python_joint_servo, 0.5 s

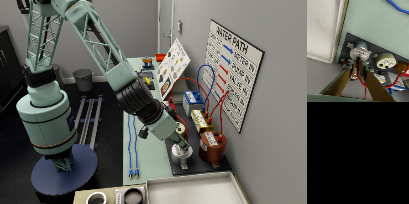R joints 50 39 93 49 45 -102, 746 -573 93, 54 18 -82, -29 96 1, 13. Torso joints 31. Camera 554 -1172 701, 10 83 -55, 99 -12 0
arm.servo_j([0.871, 0.689, 1.615, 0.850, 0.782, -1.772])
arm.gripper.move(0.013)
torso.move(0.031)

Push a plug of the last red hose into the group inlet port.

arm.servo_j([0.871, 0.703, 1.623, 0.861, 0.768, -1.788])
arm.gripper.move(0.000)
